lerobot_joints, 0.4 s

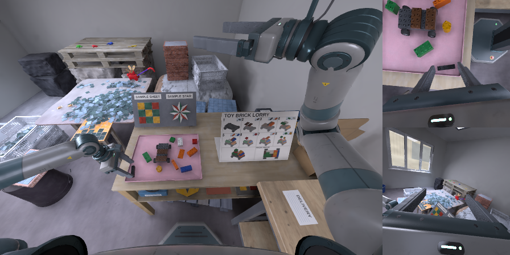R joints 65 30 -19 138 -120 77 28, 552 -59 630, 64 76 -7, 77 -64 9, 128. L joints 37 71 -62 123 -108 64 -28, 439 330 53, 7 -28 -96, -97 -25 0, 73. Torso joints 807. Head 0 47. Camera 134 1 711, 68 0 -73, 0 -100 0
{"right_j1.pos": 64.9, "right_j2.pos": 29.6, "right_j3.pos": -19.1, "right_j4.pos": 138.0, "right_j5.pos": -119.8, "right_j6.pos": 76.7, "right_j7.pos": 27.6, "right_grip.pos": 100, "left_j1.pos": 36.8, "left_j2.pos": 70.8, "left_j3.pos": -61.7, "left_j4.pos": 122.7, "left_j5.pos": -107.9, "left_j6.pos": 64.4, "left_j7.pos": -28.2, "left_grip.pos": 57, "t1.pos": 806.8, "pan.pos": 0.1, "tilt.pos": 47.1}

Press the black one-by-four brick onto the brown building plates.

{"right_j1.pos": 64.9, "right_j2.pos": 29.6, "right_j3.pos": -19.1, "right_j4.pos": 138.0, "right_j5.pos": -119.8, "right_j6.pos": 76.7, "right_j7.pos": 27.6, "right_grip.pos": 100, "left_j1.pos": 35.8, "left_j2.pos": 69.4, "left_j3.pos": -62.4, "left_j4.pos": 120.6, "left_j5.pos": -109.2, "left_j6.pos": 63.5, "left_j7.pos": -29.8, "left_grip.pos": 57, "t1.pos": 806.8, "pan.pos": 0.1, "tilt.pos": 47.1}
